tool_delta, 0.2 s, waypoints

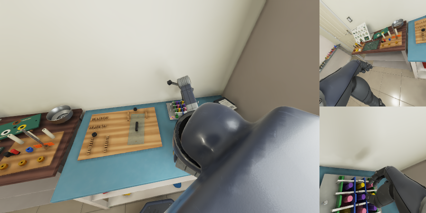R 188 566 682, 7 100 0, 42 -3 91, 25, tips 15 27 125, 24 67 126, 6 67 125, -10 41 65, -21 39 59. L -497 318 -193, 0 100 0, 79 0 -62, 96, tips 15 12 123, 21 -106 124, 4 -106 125, -13 -107 122, -28 -104 102. Base. Head -52 44. Camera 692, 0 70 72, 100 0 0

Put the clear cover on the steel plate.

R518475497500500482501t500500500i500500500m500500500r500500500l500500500 L500500500500500500500 B500500500
